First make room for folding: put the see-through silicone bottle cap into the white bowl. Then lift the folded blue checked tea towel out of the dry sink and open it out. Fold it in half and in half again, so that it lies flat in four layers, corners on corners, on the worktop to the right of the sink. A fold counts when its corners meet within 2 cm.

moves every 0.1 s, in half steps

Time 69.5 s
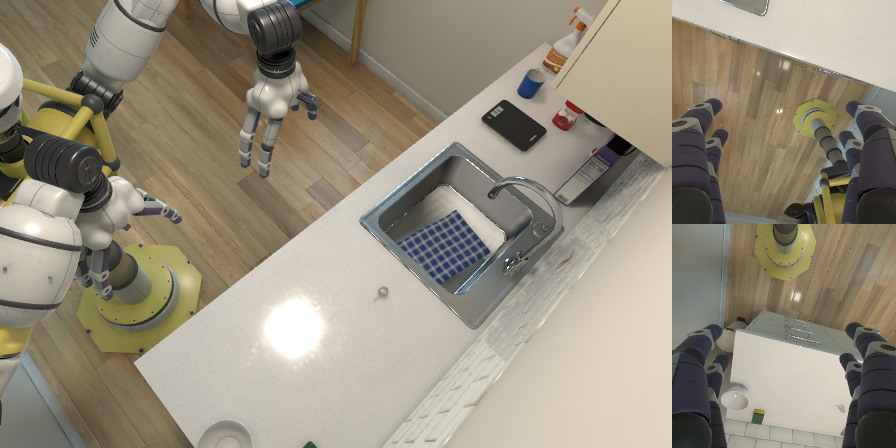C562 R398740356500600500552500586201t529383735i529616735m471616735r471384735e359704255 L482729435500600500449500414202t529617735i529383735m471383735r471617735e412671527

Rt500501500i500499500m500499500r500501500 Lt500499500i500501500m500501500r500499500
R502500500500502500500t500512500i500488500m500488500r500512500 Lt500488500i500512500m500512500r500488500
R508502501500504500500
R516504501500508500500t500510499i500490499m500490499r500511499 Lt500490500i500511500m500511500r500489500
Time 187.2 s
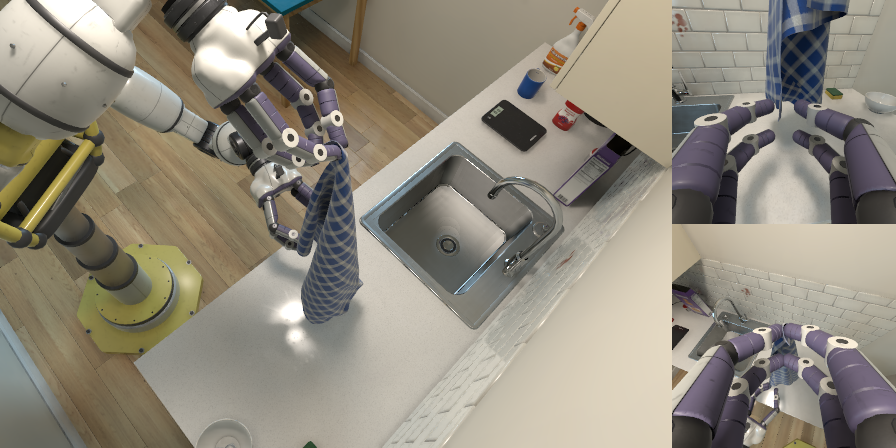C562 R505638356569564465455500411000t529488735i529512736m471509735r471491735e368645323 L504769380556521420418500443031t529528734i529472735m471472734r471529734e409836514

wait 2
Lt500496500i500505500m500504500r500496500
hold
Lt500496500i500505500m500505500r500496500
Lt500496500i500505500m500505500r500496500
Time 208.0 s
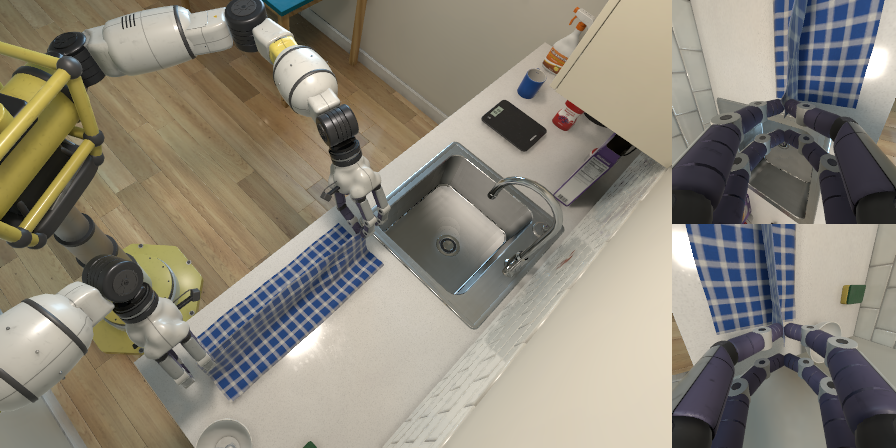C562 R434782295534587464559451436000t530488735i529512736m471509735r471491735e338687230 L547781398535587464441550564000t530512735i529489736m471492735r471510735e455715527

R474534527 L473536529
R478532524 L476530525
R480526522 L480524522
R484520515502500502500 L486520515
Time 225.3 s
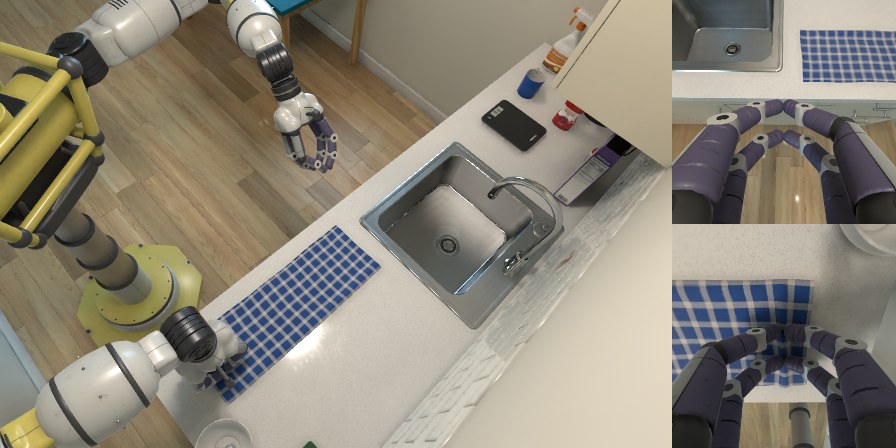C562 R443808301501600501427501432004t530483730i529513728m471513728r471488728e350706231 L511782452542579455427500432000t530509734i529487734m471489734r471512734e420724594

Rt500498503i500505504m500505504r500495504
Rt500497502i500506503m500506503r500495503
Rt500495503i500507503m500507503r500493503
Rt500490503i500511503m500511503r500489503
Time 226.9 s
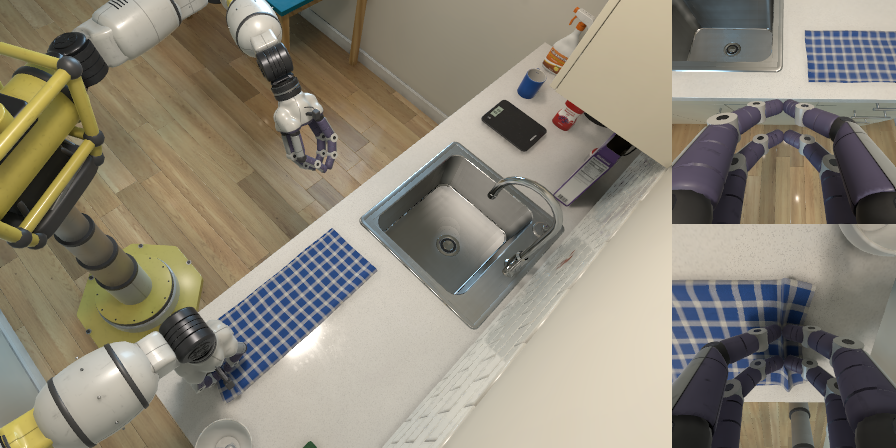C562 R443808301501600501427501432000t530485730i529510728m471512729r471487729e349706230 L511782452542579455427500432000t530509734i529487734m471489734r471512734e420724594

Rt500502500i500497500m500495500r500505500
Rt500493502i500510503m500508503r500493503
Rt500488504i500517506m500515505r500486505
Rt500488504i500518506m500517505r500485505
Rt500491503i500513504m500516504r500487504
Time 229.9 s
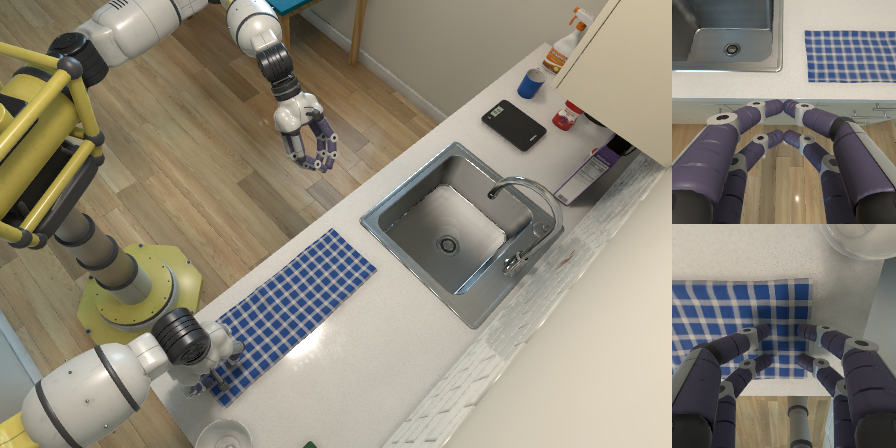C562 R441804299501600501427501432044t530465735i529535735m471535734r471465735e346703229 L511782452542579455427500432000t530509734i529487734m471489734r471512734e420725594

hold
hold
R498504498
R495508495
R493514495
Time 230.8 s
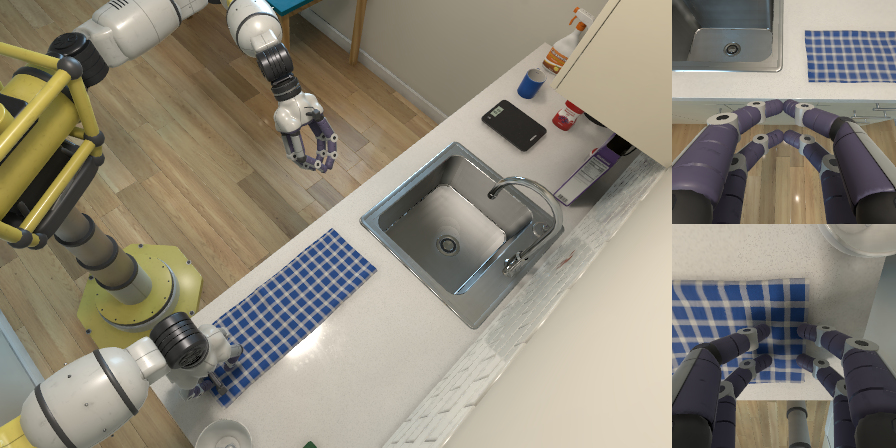C562 R440807298501600501427501432043t530465735i529534734m471535734r471465735e345705228 L511782452542579455427500432000t530509734i529487734m471489734r471512734e420725594

hold
hold
Rt500503499i500498500m500498500r500503499
R500504500t500505498i500494498m500494498r500507498
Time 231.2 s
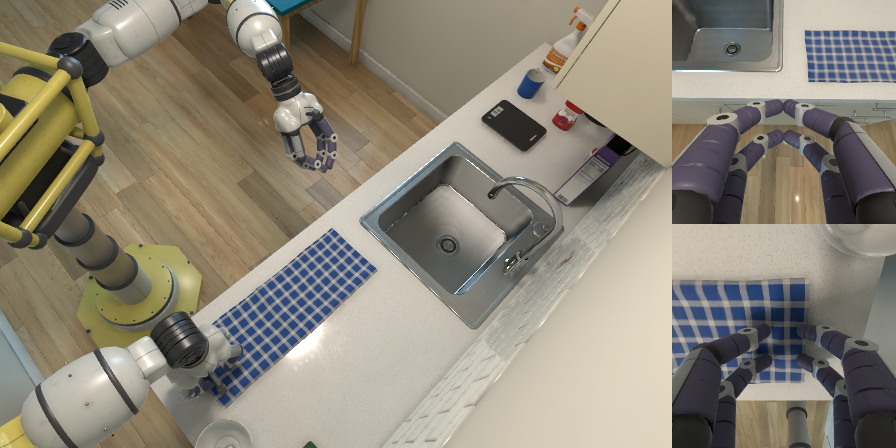C562 R440807298501600500427501432041t530467734i529534734m471534734r471467734e345705228 L511782452542579455427500432000t530509734i529487734m471489734r471512734e420725594

Rt500501500i500499500m500499500r500501500
Rt500502499i500496499m500497499r500504499
Rt500499501i500501501m500501501r500499501
Rt500502500i500497500m500497500r500504499
Rt500504499i500495499m500495499r500506499
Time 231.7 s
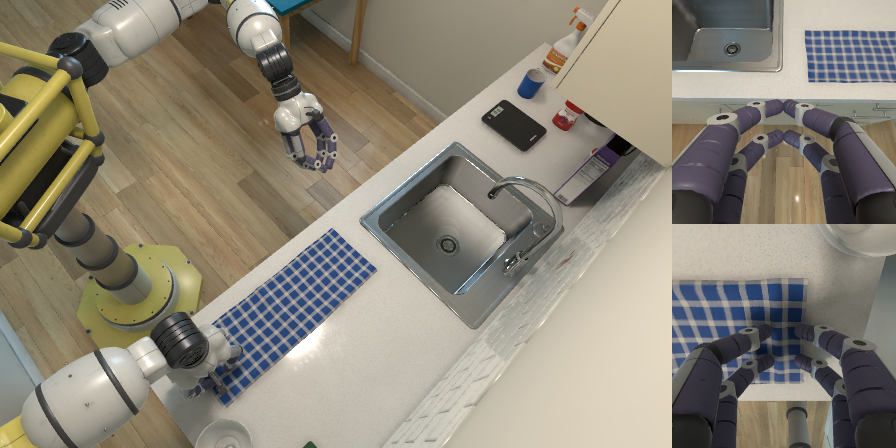C562 R440807298501600500427501432034t530469734i529530733m471530733r471471733e345705228 L511782452542579455427500432000t530509734i529487734m471489734r471512734e420725594

Ri500494499m500494499
Rt500504499i500495499m500495499r500505499
hold
Rt500502500i500497500m500497500r500503500 Lr500496499
Rt500502500
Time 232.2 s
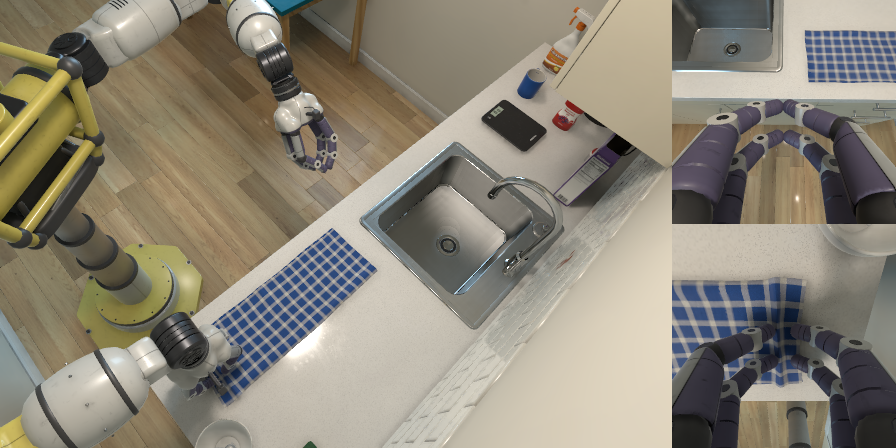C562 R440808298501600501427501432023t530474733i529523732m471524732r471477732e345705228 L511782452542579455427500432000t530509734i529487734m471489734r471511734e420725594

Rt500501501i500500501m500500501r500500501
Rt500500501m500501501 Lr500497499
hold
Ri500501501m500501501
R500502500i500502501m500502501r500499501
R500504500
Rt500499501r500499501
Ri500503501m500503501r500498500
Rm500502502r500498501
R500506500i500503502m500503502r500498501
Rt500501500i500500501m500501501r500502500
Rt500505499i500495499m500496499r500507498
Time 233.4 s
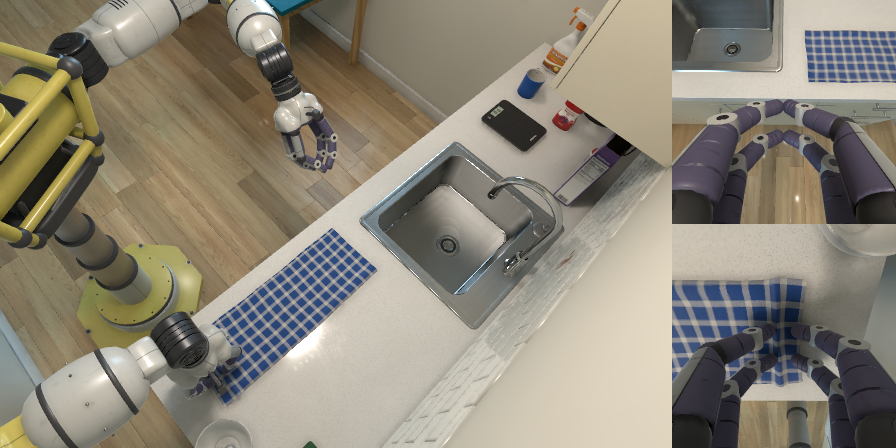C562 R440807298501600501427501432024t530474734i529524734m471524734r471475735e345705228 L511782452542579455427500432000t530509734i529487734m471489734r471511734e420725594

Rt500506498i500493498m500494498r500509497
Rt500505498m500494498
R500506500t500503499m500497499
Rt500500501i500500501m500500501r500500501
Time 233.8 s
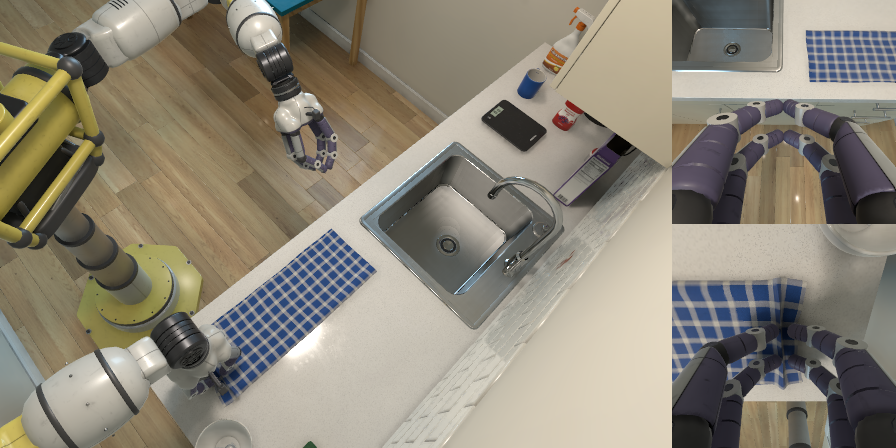C562 R440808298501600500427501432013t530480733i529519733m471519732r471482732e345705228 L511782452542579455427500432000t530509734i529487734m471489734r471511734e420725594

Rt500499501i500502501m500502501r500498501
Rt500498501 Lr500498499
Rt500499501m500502501r500498501
Ri500502501
Rt500499501r500498502
Rr500499500
Rt500502500i500497500m500497500r500504499
Rt500504499i500495499m500495499r500506498
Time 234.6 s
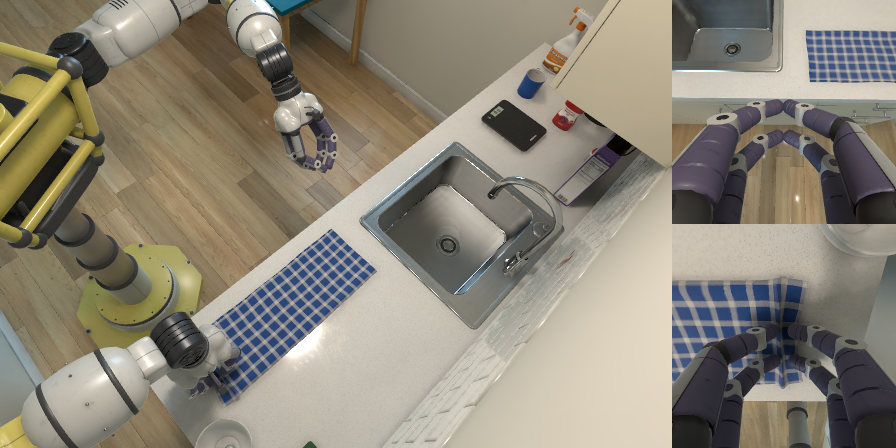C562 R440808298501600501427501432012t530480734i529519733m471519733r471482733e345705228 L511782452542579455427500432000t530509734i529487734m471489734r471511734e420725594

hold
Rt500503499i500495499m500496499r500505499
Rt500503499
hold
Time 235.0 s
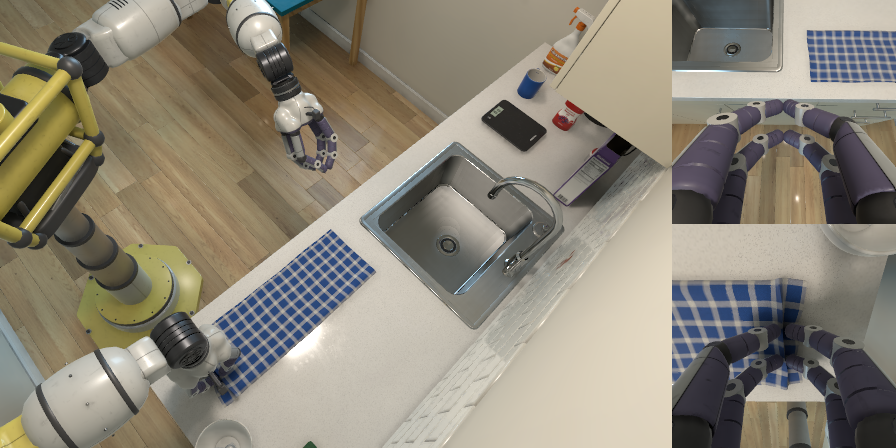C562 R440808298501600501427501432005t530483733i529514732m471516732r471486732e345705228 L511782452542579455427500432000t530509734i529487734m471489734r471511734e420725594

Rt500503500m500497500
Ri500498500
Rr500503499
Rt500503499i500497499m500496499r500504499
hold
Ri500497499
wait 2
Rt500508497i500489496m500489496r500511496
Rt500515493i500478490m500478490r500522490
Rt500519491i500474487m500472486r500528486
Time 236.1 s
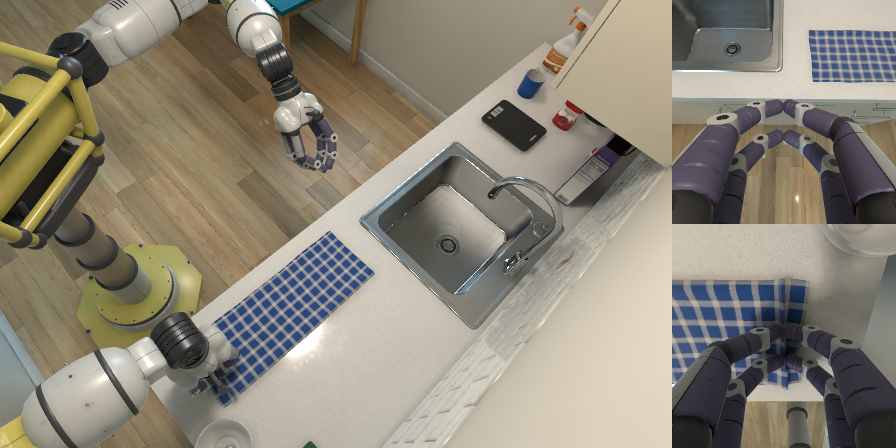C562 R440808298501600501427501432000t530487733i529511732m471514732r471488732e345705228 L511782452542579455427500432000t530509734i529487734m471489734r471511734e420725594

Ri500474487
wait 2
R500500500
R500494500 Lr500497499
R500486500m500473487
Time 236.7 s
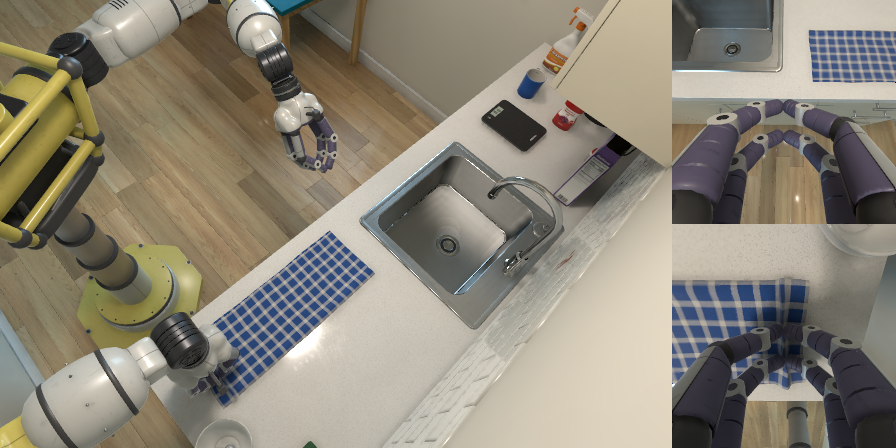C562 R440807298501600501427501432000t530487732i529511732m471513732r471489732e345705228 L511782452542579455427500432000t530509734i529487734m471489734r471511734e420725594

R500476502
R505466505
R512458510e508476513
R519450517e516470520
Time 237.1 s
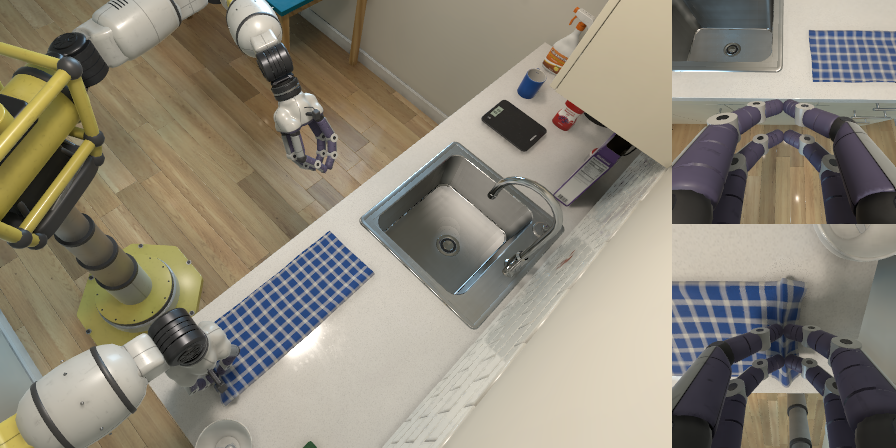C562 R441801299501600501427502432000t530487732i529511732m471513732r471489732e345702229 L511782452542579455427500432000t530509734i529487734m471489734r471511734e420725594

R524446522
R527444526
R529442527
R527448526
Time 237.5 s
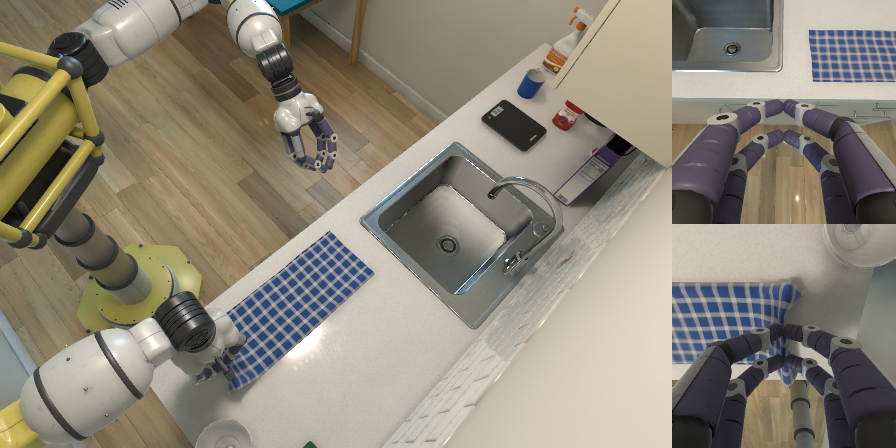C562 R446789304501600501427501432000t530487732i529511732m471513732r471489732e350697234 L511782452542579455427500432000t530509734i529487734m471489734r471511734e420724594

R524456522
R517468515
R512480510
R505490505
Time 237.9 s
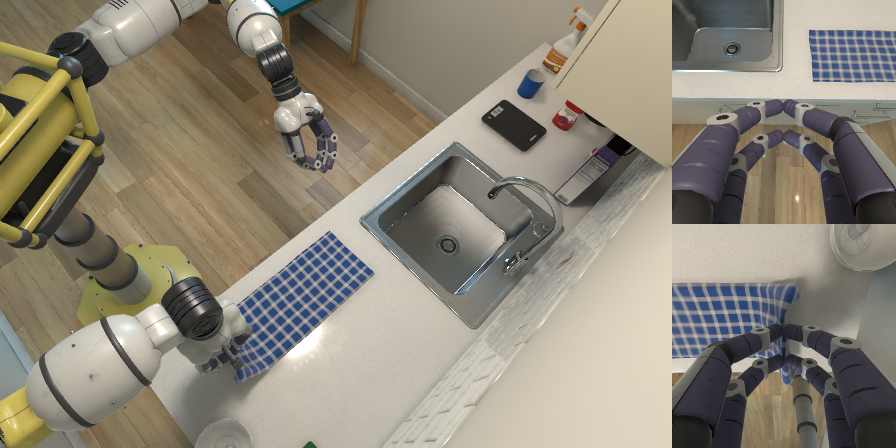C562 R450781308501600501427501432000t530487732i529511732m471513732r471489732e354694238 L511782452542579455427500432000t530509734i529487734m471489734r471511734e420724594

hold
hold
hold
hold
hold
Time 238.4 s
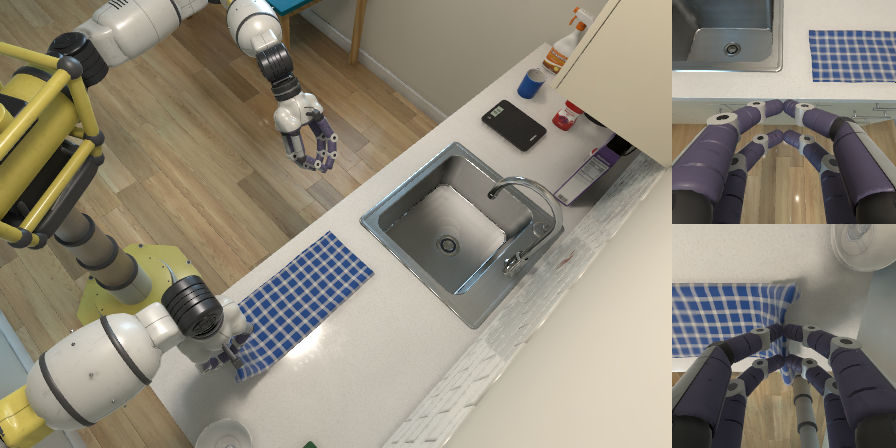C562 R450781308501600501427501432000t530487732i529511732m471513732r471489732e354694238 L511782452542579455427500432000t530509734i529487734m471489734r471511734e420724594

R505494505
R512486512
R524472522e521480527
R534460531
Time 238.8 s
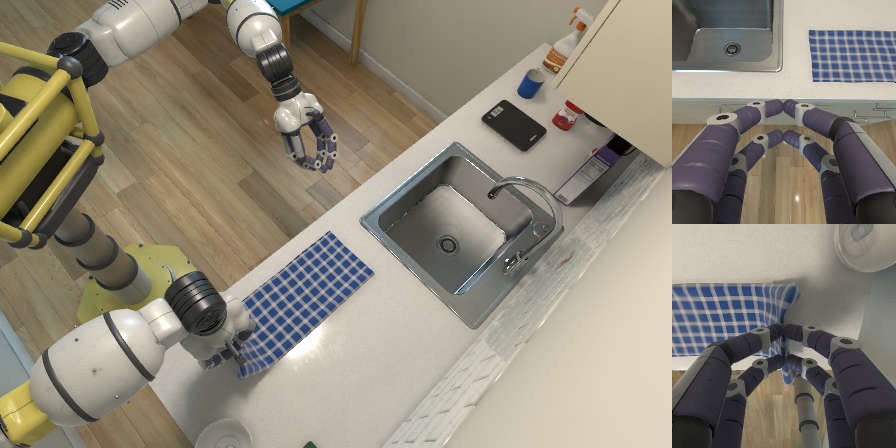C562 R453778310501600501427501432000t530487732i529511732m471513732r471489732e356692241 L511782452542579455427500432000t530509734i529487734m471489734r471511734e420724594

R542448539
R547444545
R549444546
R552446550
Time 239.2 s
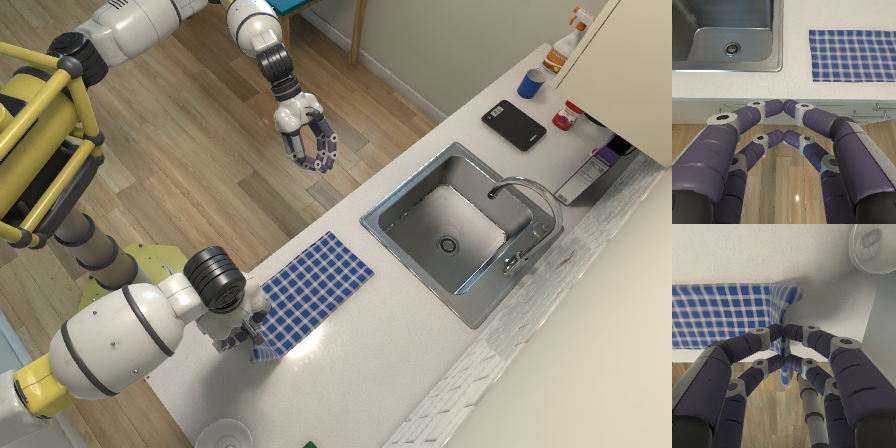C562 R462767319500600501427501432000t530487732i529511732m471513732r471489732e365687251 L511782452542579455427500432000t530509734i529487734m471489734r471511734e420724594

R554450551
R556456553501500496500e540478564
R559462555
R559466555
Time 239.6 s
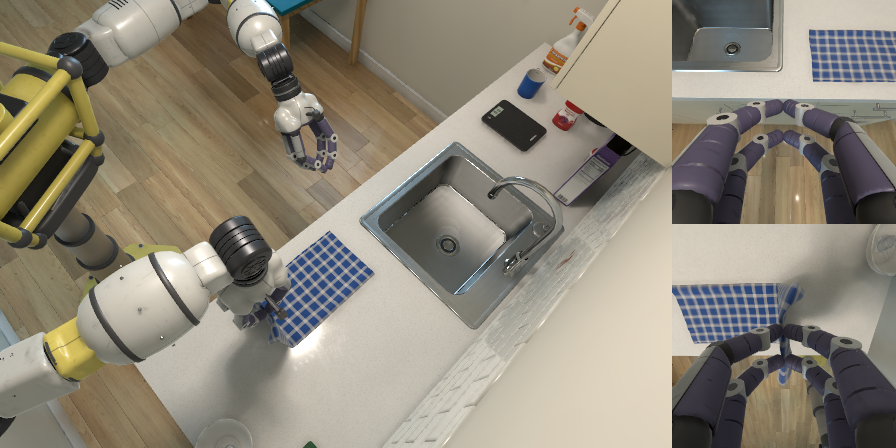C562 R474757330501600502427502432000t530487732i529511732m471513732r471489732e374683266 L511782452542579455427500432000t530509734i529487734m471489734r471511734e420724594

R559478555
R559490555501500494500
R556510553
R554524549
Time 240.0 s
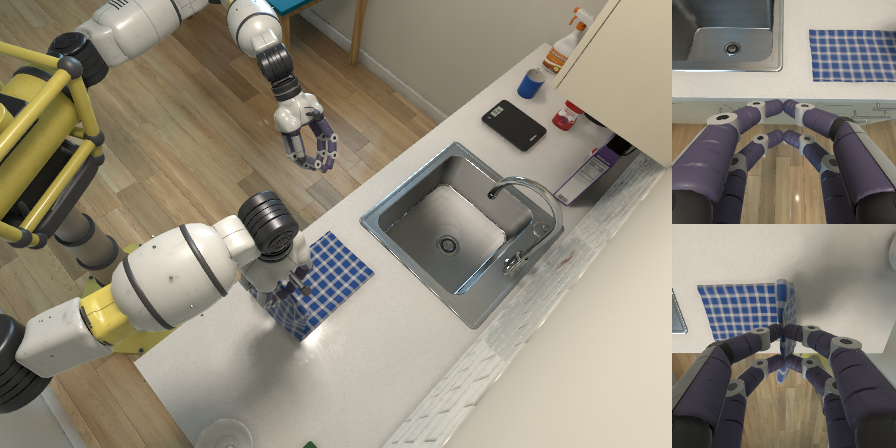C562 R486754341502600503427503432000t530487732i529511732m471513732r471489732e384684281 L511782452542579455427500432000t530509734i529487734m471489734r471511734e420724594

R552538550501500496500
R551542548501502494500
R550546544501502494500
R549544544503500493500
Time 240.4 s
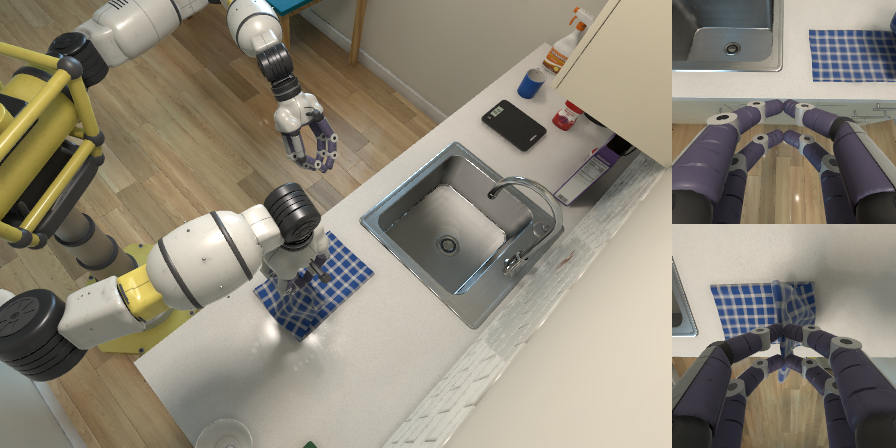C562 R497762351503600504426504433000t530487732i529511732m471513732r471489732e392690293 L511782452542579455427500432000t530509734i529487734m471489734r471511734e420724594

R546546543503500493500
R544546539
R539546534501500494500
R536546532503500491500
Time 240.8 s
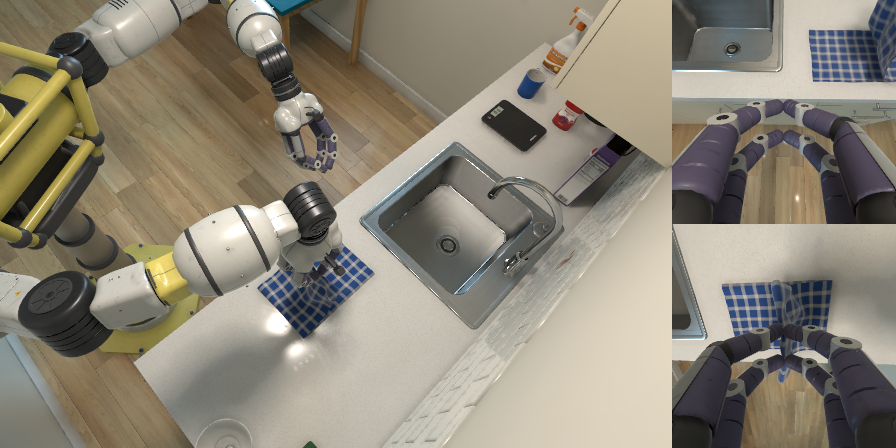C562 R506771360504600505427507432000t530487732i529511732m471513732r471489732e397698304 L511782452542579455427500432000t530509734i529487734m471489734r471511734e420724594

R534548531
R534546529503500493500
R529540527503500493500
R526534522
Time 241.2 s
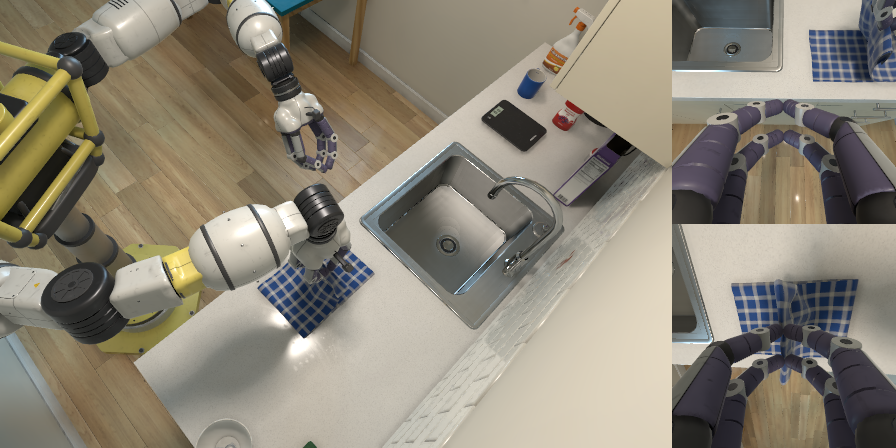C562 R513780366507600507427510433000t530487732i529511732m471513732r471489732e401704310 L511782452542579455427500432000t530509734i529487734m471489734r471511734e420724594

R519524515501500496500
R512516510501500496500
hold
R502502500
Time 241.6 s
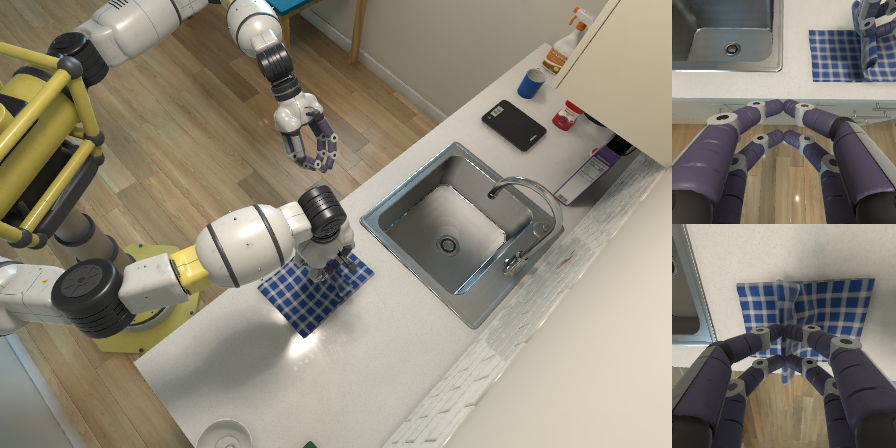C562 R516784369508599508427512433000t530487732i529511732m471513732r471489732e402707313 L511782452542579455427500432000t530509734i529487734m471489734r471511734e420725594

hold
hold
hold
hold
R500500500
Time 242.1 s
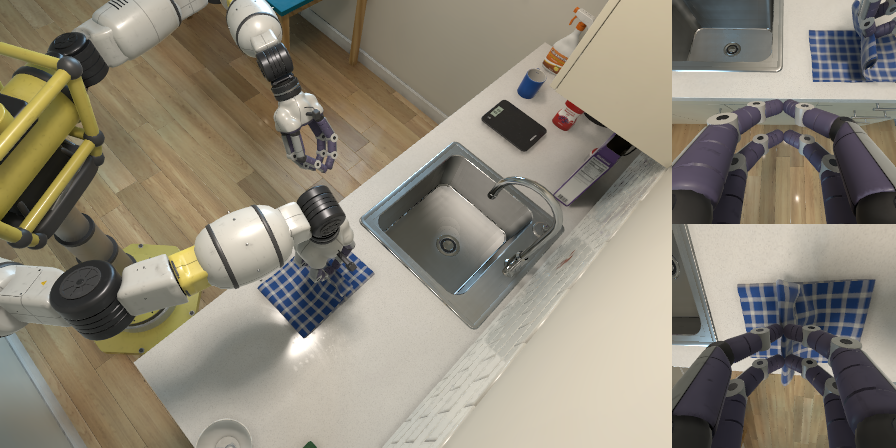C562 R516784369509599508427512433000t530487732i529511732m471513732r471489732e402707312 L511782452542579455427500432000t530509734i529487734m471489734r471511734e420725594

hold
hold
hold
hold
R503506504
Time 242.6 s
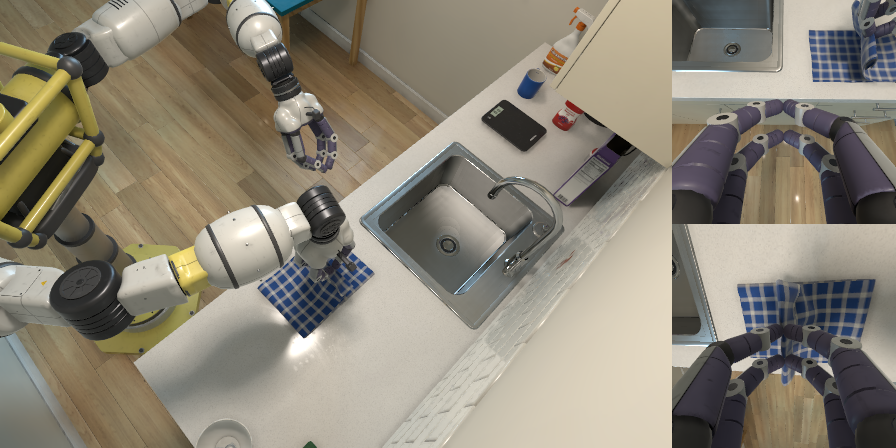C562 R516784369509599508427512433000t530487732i529511732m471513732r471489732e402707312 L511782452542579455427500432000t530509734i529487734m471489734r471511734e420725594

R507512507
R512524512
R515530516502500498500
R518534519
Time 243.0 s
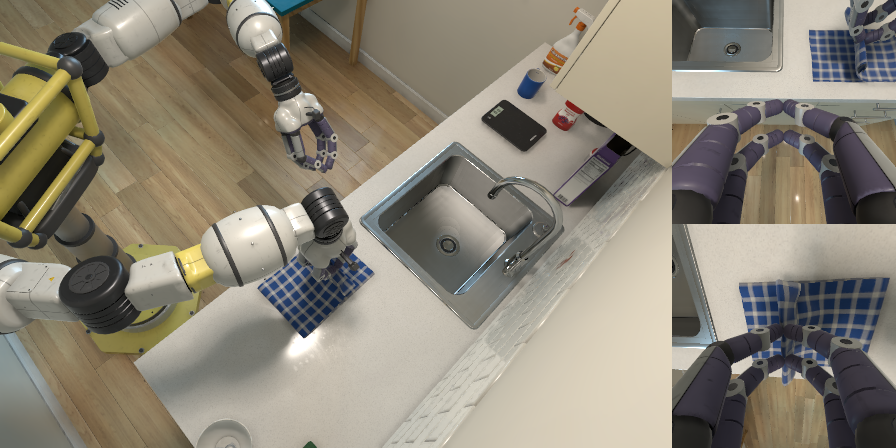C562 R519789371509599509427513433000t530487732i529511732m471513732r471489732e403710316 L511782452542579455427500432000t530509734i529487734m471489734r471511734e420725594

R517536517
R516536520
R515534516
R513530514
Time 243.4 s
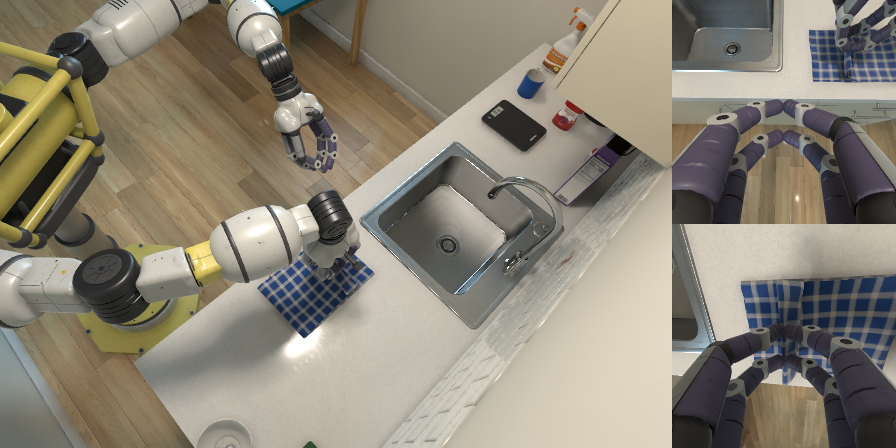C562 R522797375509599509427513433000t530487732i529511732m471513732r471489732e405715322 L511782452542579455427500432000t530509734i529487734m471489734r471511734e420725594

R512528512
R512526510
R510526508500500498500
R507520507
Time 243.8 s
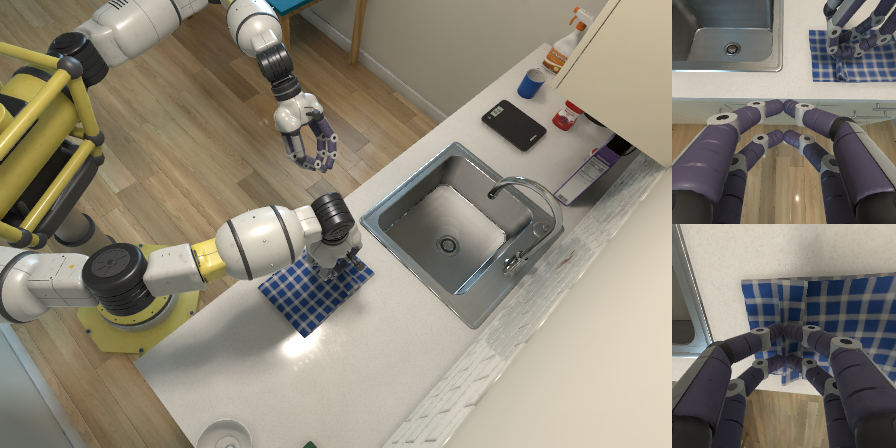C562 R524802377510599509427513433000t530487732i529511732m471513732r471489732e406720328 L511782452542579455427500432000t530509734i529487734m471489734r471511734e420725594

R505512505
hold
hold
hold
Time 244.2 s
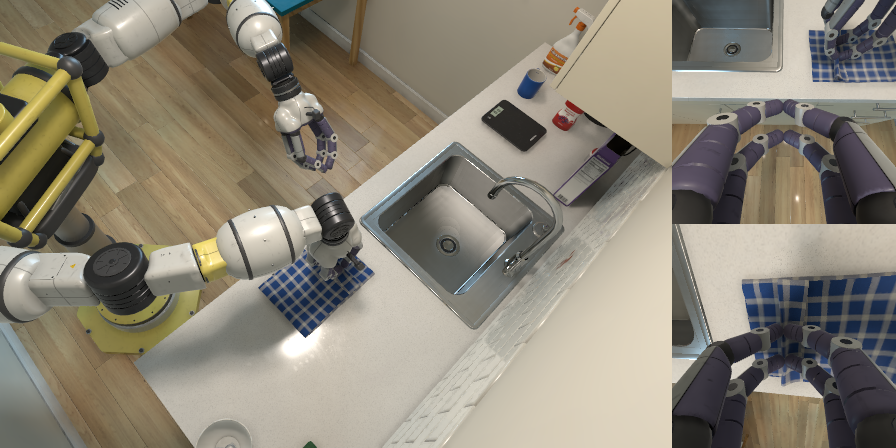C562 R525803377510599509427514433000t530487732i529511732m471513732r471489732e406721328 L511782452542579455427500432000t530509734i529487734m471489734r471511734e420725594

R502500500r500526487
Rt500511495i500484492m500483492r500517492
R500500500t500496499i500502499m500500499r500498499
Rt500486502i500515503m500513503r500485503
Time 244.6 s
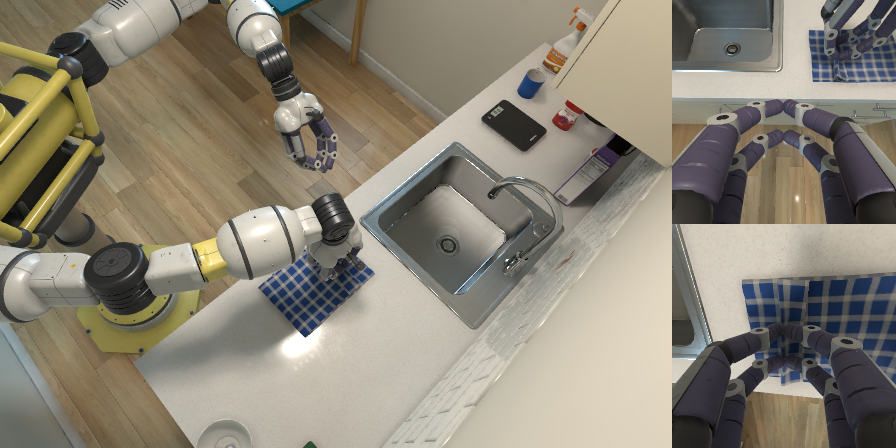C562 R525803377510599509427514433001t530485732i529512731m471514732r471488731e406721328 L511782452542579455427500432000t530509734i529487734m471489734r471511734e420725594

Rt500485503i500518504m500516503r500482503
hold
Rt500497501i500505501m500505501r500494501
Rm500501500r500499500
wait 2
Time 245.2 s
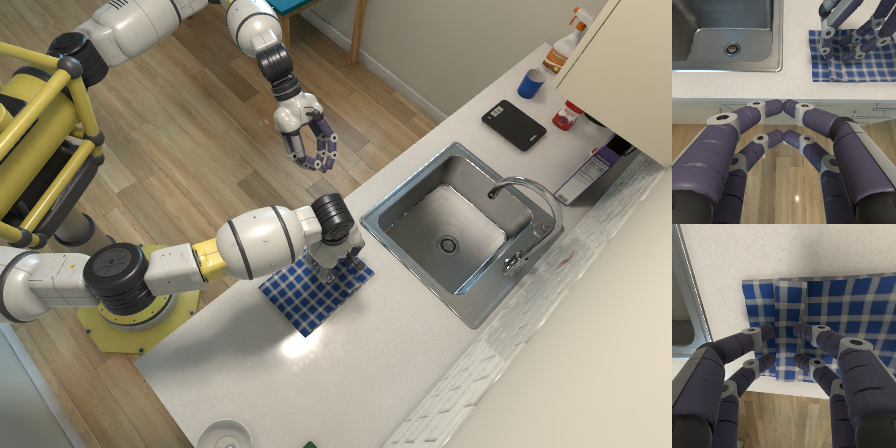C562 R525803377510599509427514433030t530472735i529528735m471528735r471472735e406721328 L511782452542579455427500432000t530509734i529487734m471489734r471511734e420725594

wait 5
R502498502
hold
R500498500
R500496500
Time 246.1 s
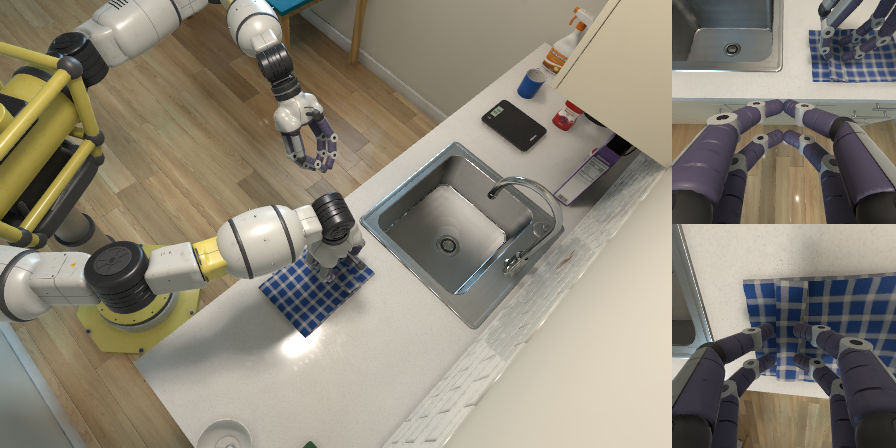C562 R525803378510599509427514433030t530472735i529528735m471528735r471472735e406721329 L511782452542579455427500432000t530509734i529487734m471489734r471511734e420725594

R500486498
R498478500502500498500
R493470493
R483468483504500497500e494466442
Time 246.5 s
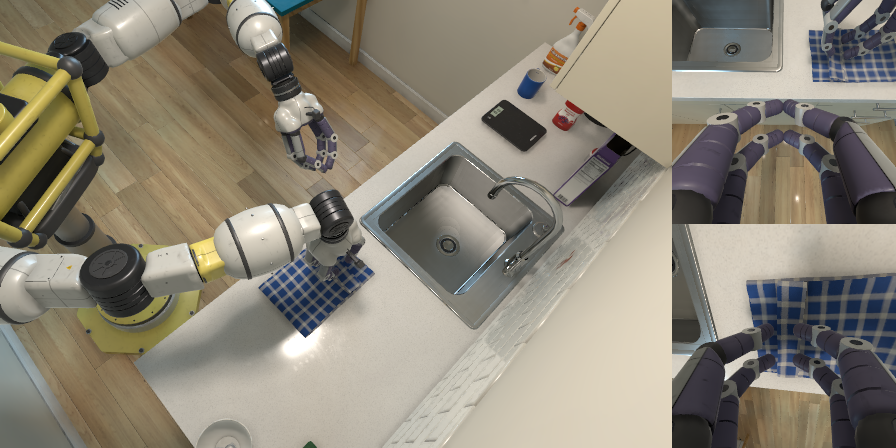C562 R524799377512599509427515433030t530472735i529528735m471528735r471472735e405718325 L511782452542579455427500432000t530509734i529487734m471489734r471511734e420725594

R470470467506500497500e485458405
R455476451506500497500e472454377
R438486436508500497500e460452357
R427494430509498496500t500506500i500494500m500495500r500505500e448460347
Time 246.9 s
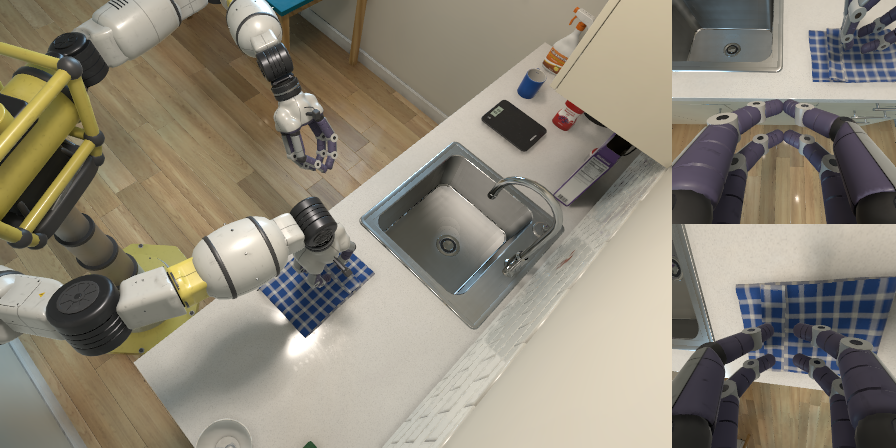C562 R516794368516598511428519434030t530472735i529528735m471528735r471472735e400707301 L511782452542578454427500432000t530509734i529487734m471489734r471511734e419725594

R422506425511498496500
R422516425511500496500t500506500i500494500m500495500r500505500
R431520433512500498500t500506500i500494500m500495500r500505500
R439522444510498500500t500506500i500494500m500495500r500505500
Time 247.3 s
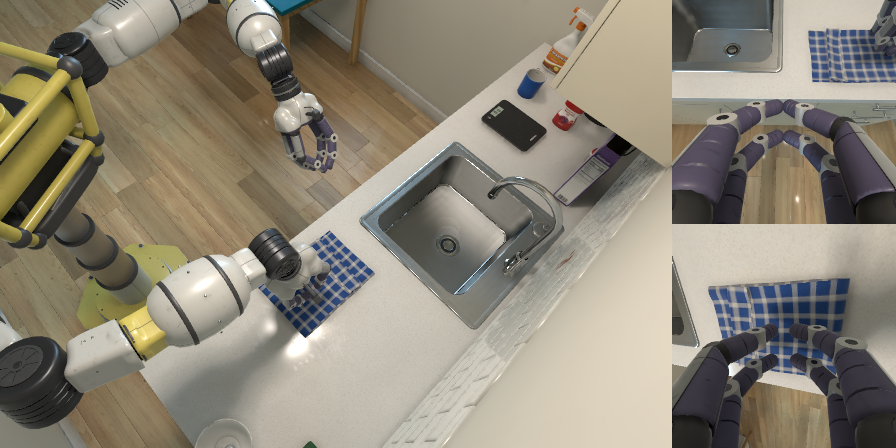C562 R501796354523596517429528435015t530480735i529521735m471522735r471478735e386703272 L511782452542578454427500432000t530509734i529487734m471489734r471511734e419725594

R456518459508498501500t500506500i500494500m500495500r500505500
R473514474t500506500i500494500m500495500r500505500
R486506488t500506500i500494500m500495500r500505500
Rt500505500i500494500m500494500r500505500
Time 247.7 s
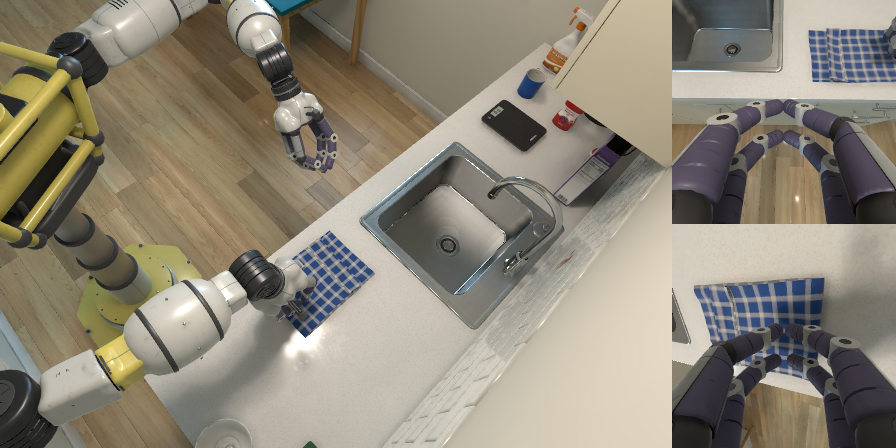C562 R494799348524595521430531436000t530488735i529514735m471516735r471484735e380705261 L511782452542579455427500432000t530509734i529487734m471489734r471511734e420725594

R500502500500500502500m500494500r500505500
R500502500t500502499i500496499m500494500r500505500
Rt500504498i500495498m500498499r500502499
Ri500494497m500497498r500503498
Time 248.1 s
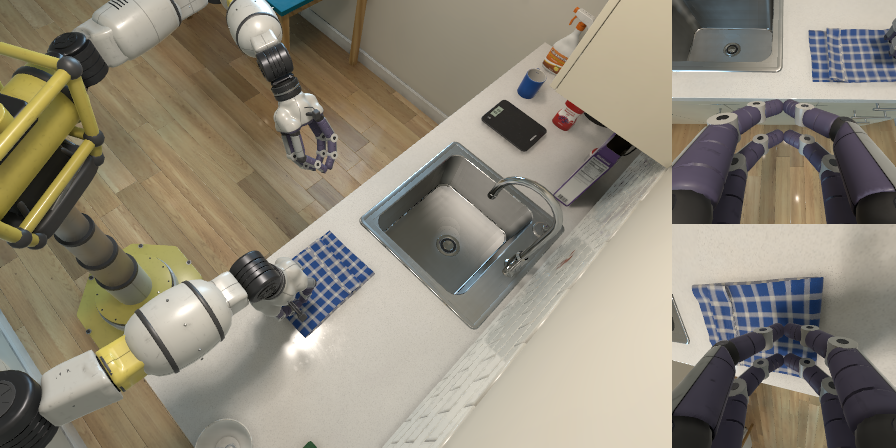C562 R494799348523595521430531436000t530490735i529511735m471511735r471488734e380705261 L511782452542579455427500432000t530509734i529487734m471489734r471511734e420725594

Rt500504498i500493497m500497498r500503498
Rt500505498m500496498r500504498 L502500498
R502500498r500503499 L502500487
R501500496502500498500 L506502475500502500500
R501502494503500495500t500504499i500494498r500503499 L512504451
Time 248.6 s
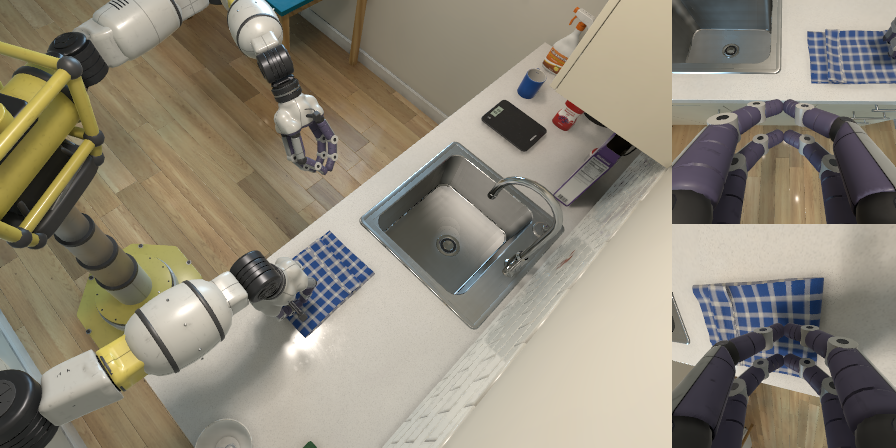C562 R494799348523595521430531436000t530490735i529511735m471511734r471488734e380705261 L511782450542579454426500432000t530509734i529487734m471489734r471511734e421724592

R501504492505500495500m500497499 L518506430500504500500
R500504490507500493500t500503498 L522506409498506502500e557488433
R502504487509500492500i500494498 L524506396498506502500e563488420
R500504490509500492500 L523506392498506500500e560490416
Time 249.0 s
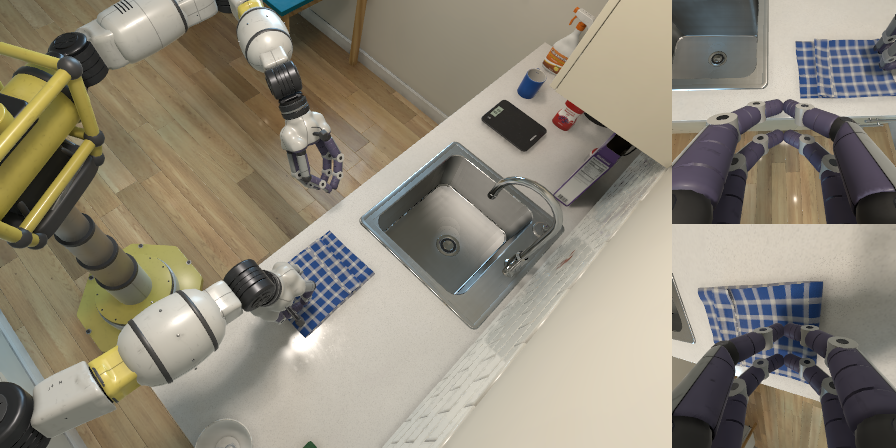C562 R494799346528593525432537437000t530489735i529511735m471511734r471488734e377707256 L515784432538579452424498435000t530509734i529487734m471489734r471511734e433723578

R502504489508500490500i500495498e478510469 L523506392498506498500
R502506489508500490500t500503499e478510469 L526508396498506498500
R500504488509500492500i500496498e476514468 L525506392498506498500
R500504488509500492500e478520469 L525506390498506500500
